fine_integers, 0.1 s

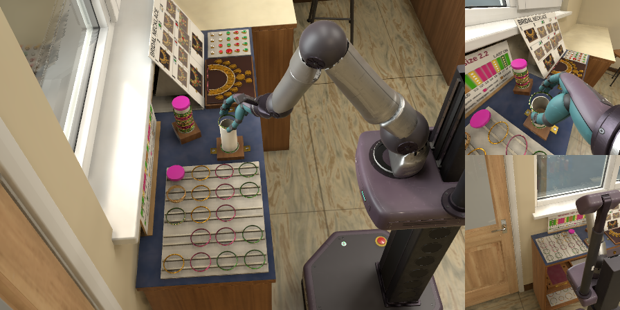R 508 -254 149, 58 7 -82, 21 -97 7, 55, tips 16 11 124, 23 80 126, 6 82 126, -10 41 62, -22 39 56. Base. Camera 451 798 1297, 3 -62 -78, -100 3 -6
50837,-25396,14935,29702,3517,9535,5484,1610,1124,12416,2316,7986,12559,612,8230,12558,-952,4124,6182,-2156,3937,5632,0,0,0

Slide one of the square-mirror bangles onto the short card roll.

50927,-25382,13983,29701,3522,9538,4018,1615,1509,12407,2320,8004,12557,613,7923,12495,-957,4139,6174,-2096,3936,5683,0,-3,0
